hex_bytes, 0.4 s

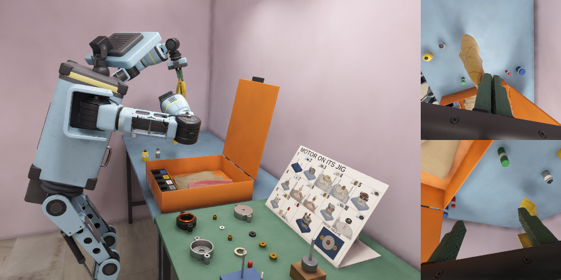R -145 378 1479, 19 79 58, -95 -1 32, 81. L -168 156 1794, 24 97 7, 97 -24 -5, 3. Base. Camera 642, 1 28 96, 100 -5 0

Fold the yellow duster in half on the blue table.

7049048CA76C6DB7404368487EA80F813854A7CF5C800800800
